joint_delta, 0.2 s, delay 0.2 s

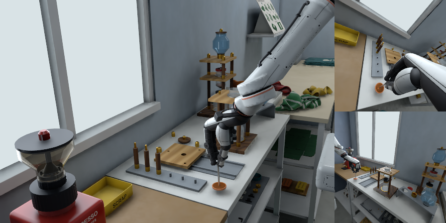R joints -45 10 129 -69 54 103, 469 234 119, 0 0 -100, 86 -52 1, 0, tips 21 56 177, 33 77 179, 9 78 177, -14 57 86, -30 57 78. Torso joints 531. Base. Camera 121 1099 593, 50 -81 -31, -86 -51 -5

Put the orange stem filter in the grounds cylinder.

R572373528545517340500t501509498i499494498m499497498r499501495l500501496
